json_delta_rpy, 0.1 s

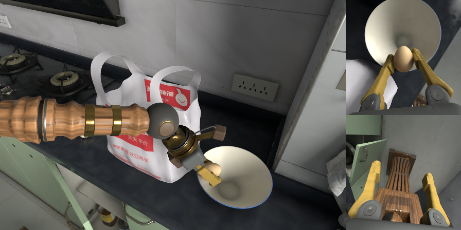R 429 46 177, 0 0 -100, 0 -100 0, 100. L 650 492 101, 45 31 -84, 69 -72 10, 39. Camera 743 150 560, -39 67 -63, 87 50 0

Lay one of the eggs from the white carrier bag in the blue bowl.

{"left": {"position": {"x": 3.6, "y": 1.8, "z": -3.8}, "rotation": {"roll": 0.2, "pitch": 0.0, "yaw": -0.1}, "grip": 0.34}}
